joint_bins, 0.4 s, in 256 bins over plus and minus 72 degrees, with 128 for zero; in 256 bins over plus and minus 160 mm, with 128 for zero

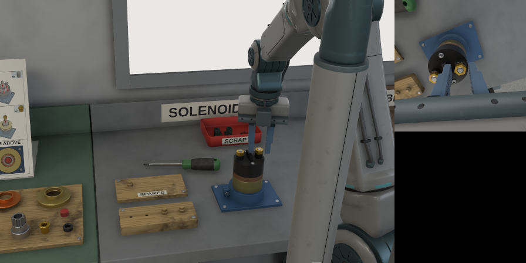R joints -30 17 -20 112 8 52 14, 490 99 138, 0 0 -100, -14 -99 0, 27. Torso joints 497. Base. Camera -546 326 730, 88 -7 -47, -6 -100 3

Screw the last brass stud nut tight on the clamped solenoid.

142 127 144 128 122 128 49 63 128 128 128 128
